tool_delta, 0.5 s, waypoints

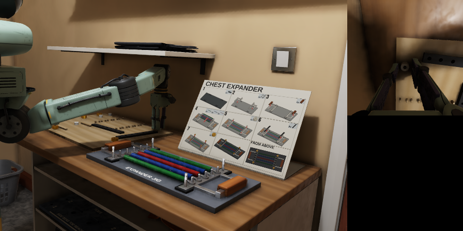R -50 318 1427, 0 100 0, -65 0 -76, 32. Base. Camera 354, 1 19 98, 100 -5 0

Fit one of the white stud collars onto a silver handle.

R501500501500500500477
